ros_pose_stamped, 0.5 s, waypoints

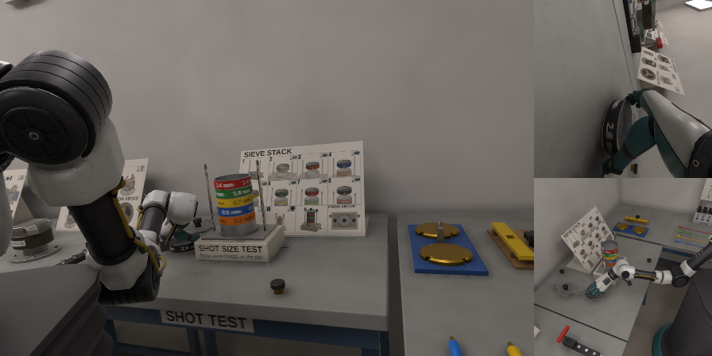R 678 -164 22, 60 -29 -74, 50 86 8, 96, tips 15 -20 119, 21 114 120, 4 114 121, -13 115 117, -28 109 99. Base. Camera -370 -375 367, 98 -6 -17, -8 -99 -11
pose: {position: {x: 0.6785, y: -0.1644, z: 0.0216}, orientation: {x: 0.256, y: 0.898, z: -0.059, w: 0.353}}
gripper: {position: 0.0960}
thumb: {thumb_x: 0.0153, thumb_y: -0.0198, thumb_z: 0.1188}
index: {index_x: 0.0214, index_y: 0.1137, index_z: 0.1200}
middle: {middle_x: 0.0041, middle_y: 0.1141, middle_z: 0.1208}
ring: {ring_x: -0.0130, ring_y: 0.1149, ring_z: 0.1173}
little: {little_x: -0.0275, little_y: 0.1088, little_z: 0.0991}
base: {forward: 0.0000, left: 0.0000, turn_left: 0.000}

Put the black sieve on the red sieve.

pose: {position: {x: 0.6786, y: -0.1645, z: 0.0217}, orientation: {x: 0.256, y: 0.898, z: -0.058, w: 0.352}}
gripper: {position: 0.0896}
thumb: {thumb_x: 0.0150, thumb_y: -0.0043, thumb_z: 0.1243}
index: {index_x: 0.0205, index_y: 0.1026, index_z: 0.1250}
middle: {middle_x: 0.0037, middle_y: 0.1018, middle_z: 0.1253}
ring: {ring_x: -0.0129, ring_y: 0.0995, ring_z: 0.1212}
little: {little_x: -0.0274, little_y: 0.0998, little_z: 0.1052}
